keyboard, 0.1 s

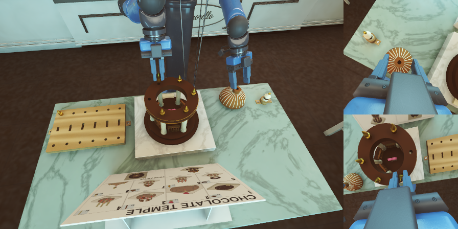R -44 416 421, 4 93 -35, -99 0 -13, 15. L 303 534 500, 24 85 -47, -89 0 -46, 63. Base. Camera 635, 0 85 53, 100 -1 0

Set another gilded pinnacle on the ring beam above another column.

R> x5
